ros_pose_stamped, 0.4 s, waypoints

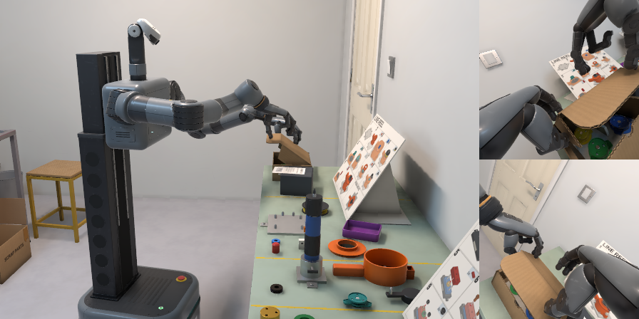R 586 105 178, 14 13 -98, 86 47 18, 60, tips 17 9 124, 27 85 125, 6 85 125, -13 40 67. L 609 227 109, 37 -33 -87, -89 14 -43, 33, tips 16 -23 123, 26 -72 125, 6 -72 125, -13 -41 60. Base. Camera 867 -1695 582, -23 93 -27, 97 24 0
right_pose: {position: {x: 0.5855, y: 0.1050, z: 0.1778}, orientation: {x: 0.507, y: 0.857, z: 0.090, w: 0.027}}
right_gripper: {position: 0.0598}
right_thumb: {thumb_x: 0.0167, thumb_y: 0.0086, thumb_z: 0.1238}
right_index: {index_x: 0.0270, index_y: 0.0850, index_z: 0.1249}
right_middle: {middle_x: 0.0056, middle_y: 0.0849, middle_z: 0.1248}
right_ring: {ring_x: -0.0131, ring_y: 0.0401, ring_z: 0.0670}
left_pose: {position: {x: 0.6093, y: 0.2274, z: 0.1092}, orientation: {x: -0.605, y: 0.754, z: -0.251, w: 0.042}}
left_gripper: {position: 0.0329}
left_thumb: {thumb_x: 0.0157, thumb_y: -0.0227, thumb_z: 0.1231}
left_index: {index_x: 0.0258, index_y: -0.0724, index_z: 0.1248}
left_middle: {middle_x: 0.0056, middle_y: -0.0718, middle_z: 0.1247}
left_ring: {ring_x: -0.0134, ring_y: -0.0415, ring_z: 0.0600}
base: {forward: 0.0000, left: 0.0000, turn_left: 0.000}

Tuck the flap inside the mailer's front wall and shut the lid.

right_pose: {position: {x: 0.5666, y: 0.1312, z: 0.1714}, orientation: {x: 0.511, y: 0.858, z: 0.035, w: 0.040}}
right_thumb: {thumb_x: 0.0173, thumb_y: 0.0089, thumb_z: 0.1233}
right_index: {index_x: 0.0269, index_y: 0.0852, index_z: 0.1249}
right_middle: {middle_x: 0.0056, middle_y: 0.0856, middle_z: 0.1247}
right_ring: {ring_x: -0.0129, ring_y: 0.0407, ring_z: 0.0668}
left_pose: {position: {x: 0.6095, y: 0.2275, z: 0.1079}, orientation: {x: -0.606, y: 0.754, z: -0.250, w: 0.041}}
left_gripper: {position: 0.0318}
left_thumb: {thumb_x: 0.0167, thumb_y: -0.0221, thumb_z: 0.1231}
left_index: {index_x: 0.0259, index_y: -0.0705, index_z: 0.1245}
left_middle: {middle_x: 0.0056, middle_y: -0.0699, middle_z: 0.1245}
left_ring: {ring_x: -0.0134, ring_y: -0.0405, ring_z: 0.0630}
base: {forward: 0.0001, left: 0.0000, turn_left: 0.000}
